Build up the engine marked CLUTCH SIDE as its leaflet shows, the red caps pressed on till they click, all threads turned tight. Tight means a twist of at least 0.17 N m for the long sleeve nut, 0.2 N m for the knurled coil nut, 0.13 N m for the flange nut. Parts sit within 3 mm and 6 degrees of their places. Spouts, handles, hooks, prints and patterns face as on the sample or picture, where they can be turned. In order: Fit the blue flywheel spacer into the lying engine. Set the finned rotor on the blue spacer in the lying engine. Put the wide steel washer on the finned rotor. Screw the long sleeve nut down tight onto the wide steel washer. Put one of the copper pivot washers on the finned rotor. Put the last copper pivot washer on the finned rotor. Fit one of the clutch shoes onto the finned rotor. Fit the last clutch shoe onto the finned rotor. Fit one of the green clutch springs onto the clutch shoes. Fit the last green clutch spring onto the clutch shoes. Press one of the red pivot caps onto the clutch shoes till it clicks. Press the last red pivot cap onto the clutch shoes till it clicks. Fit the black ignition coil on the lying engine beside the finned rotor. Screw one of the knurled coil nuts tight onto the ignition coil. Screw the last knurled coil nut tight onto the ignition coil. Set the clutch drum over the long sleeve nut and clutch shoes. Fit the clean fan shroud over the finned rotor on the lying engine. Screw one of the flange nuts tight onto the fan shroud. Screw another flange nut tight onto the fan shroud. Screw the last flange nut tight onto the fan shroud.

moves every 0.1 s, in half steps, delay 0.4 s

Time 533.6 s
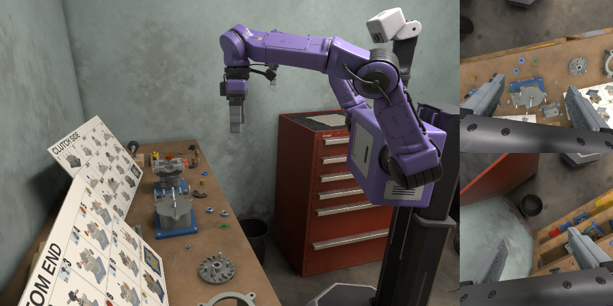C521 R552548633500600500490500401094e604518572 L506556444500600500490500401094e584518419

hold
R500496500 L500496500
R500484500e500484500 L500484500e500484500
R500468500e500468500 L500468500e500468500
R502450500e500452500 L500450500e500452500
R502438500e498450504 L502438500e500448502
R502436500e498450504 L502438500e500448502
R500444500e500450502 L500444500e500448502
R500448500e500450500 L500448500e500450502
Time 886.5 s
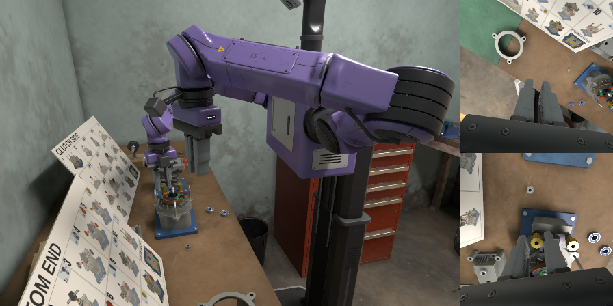C521 R443613462500600500572500570026e472535538 L487561378500600500435500576013e564523348

R500502500500372500500e496542509
R500500500500372500500
R500500500500372500500
R500500500500372500500e499536506
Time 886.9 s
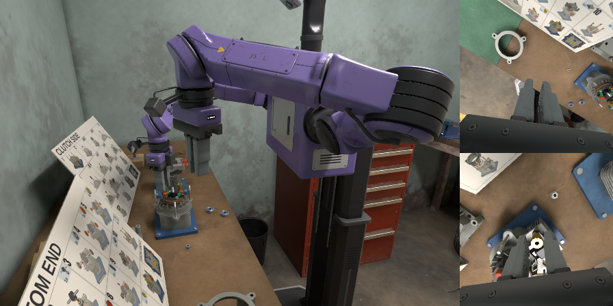C521 R443613462500600500501500600026e471542540 L487561377500600500435500576013e564523349

R500500500500372500500
R502502502500396500500
R500500502500436500500
hold
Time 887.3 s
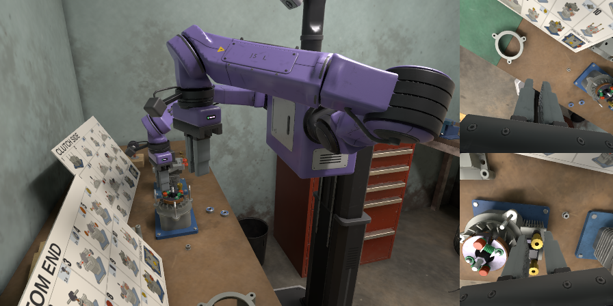C521 R443613462500600500430500572026e470547540 L487561378500600500435500576013e564523348

hold
hold
R500500498498502500474
hold
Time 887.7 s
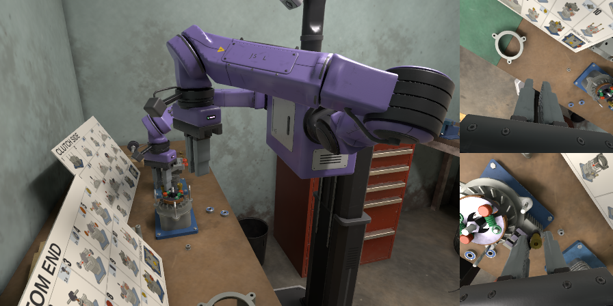C521 R443613462500600501405500533026e470551541 L487561378500600500435500576013e564523349

hold
R500500500500500500500
hold
hold
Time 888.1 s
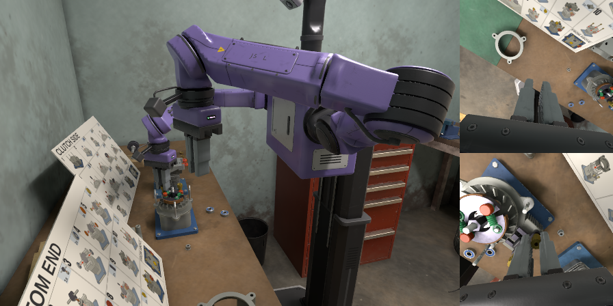C521 R443613462500600500405500532016e470551541 L487561378500600500435500576013e564523349

R500500500500544500500e500494500
R500500500500588500500
R500500500500620500500e500474498
R500500500500628500500
R500500500500630500500
R502500500500630500500e502466492
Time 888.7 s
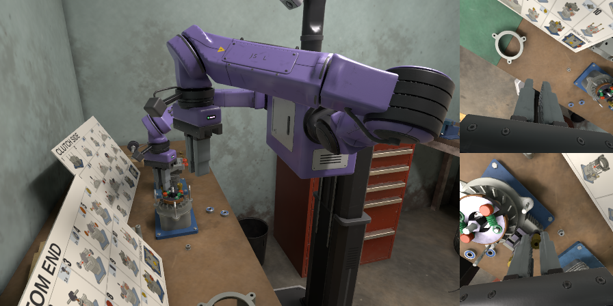C521 R443613462500600500410500544016e470550541 L487561378500600500435500576013e564523348

R502500500500630500500
R502500500500630500500e504468493
R502500498500630500500
R502500498500630500500e505466487
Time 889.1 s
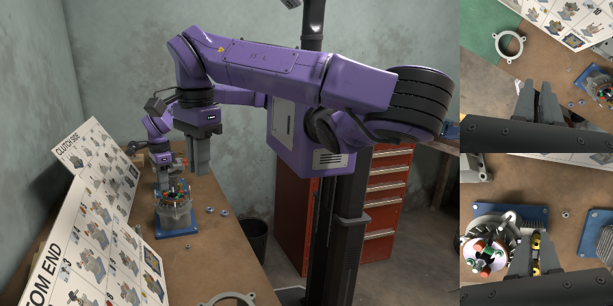C521 R443613462500600500467500594016e470543540 L487561378500600500435500576013e564523348

R500500498500628500500
R500500498500628500500e507466487
R500500498500630500500
R500500498500630500500e510464484
